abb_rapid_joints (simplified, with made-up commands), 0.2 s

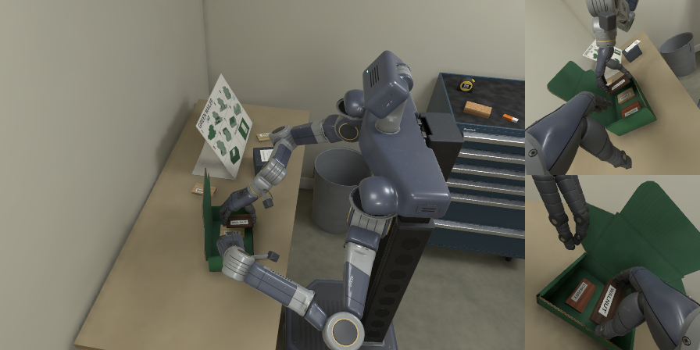R joints 21 57 -83 107 24 -91 66, 451 0 132, 0 0 -100, 99 16 0, 86, tips 16 -3 124, 21 98 126, 3 98 125, -12 97 122, -27 94 107. L joints 69 65 -83 97 105 -69 -57, 446 180 164, 7 -20 -98, -22 95 -21, 96, tips 15 11 123, 21 -104 125, 4 -105 125, -12 -105 122, -28 -103 103. Torso joints 597. Base. Camera 349 968 1241, 2 -74 -68, -100 -5 2
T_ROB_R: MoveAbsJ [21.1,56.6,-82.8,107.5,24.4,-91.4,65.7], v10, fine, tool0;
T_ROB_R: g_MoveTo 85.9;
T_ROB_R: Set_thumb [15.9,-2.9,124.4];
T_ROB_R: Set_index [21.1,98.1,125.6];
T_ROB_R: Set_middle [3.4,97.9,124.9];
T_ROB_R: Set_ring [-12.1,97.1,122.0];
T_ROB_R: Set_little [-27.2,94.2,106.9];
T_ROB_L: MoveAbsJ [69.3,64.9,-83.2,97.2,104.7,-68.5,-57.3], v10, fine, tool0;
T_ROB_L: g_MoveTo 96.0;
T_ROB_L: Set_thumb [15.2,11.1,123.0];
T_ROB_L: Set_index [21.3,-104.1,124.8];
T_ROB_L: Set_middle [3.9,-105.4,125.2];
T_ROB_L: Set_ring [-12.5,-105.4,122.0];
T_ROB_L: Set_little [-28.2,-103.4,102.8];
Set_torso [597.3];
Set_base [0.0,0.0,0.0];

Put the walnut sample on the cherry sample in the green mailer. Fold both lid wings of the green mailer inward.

T_ROB_R: MoveAbsJ [11.2,57.9,-79.8,99.3,23.3,-92.2,69.9], v300, fine, tool0;
T_ROB_R: g_MoveTo 71.0;
T_ROB_R: Set_thumb [15.8,9.1,125.5];
T_ROB_R: Set_index [20.9,92.8,126.7];
T_ROB_R: Set_middle [3.1,94.9,124.9];
T_ROB_R: Set_ring [-12.4,95.0,122.2];
T_ROB_R: Set_little [-27.3,94.2,106.9];
T_ROB_L: MoveAbsJ [69.4,62.2,-79.4,89.1,111.6,-75.8,-77.2], v200, fine, tool0;
T_ROB_L: Set_thumb [15.1,11.2,123.0];
T_ROB_L: Set_index [21.3,-105.7,124.6];
T_ROB_L: Set_middle [3.9,-105.9,125.2];
T_ROB_L: Set_little [-28.1,-104.0,102.0];
Set_base [0.1,-0.2,0.0];
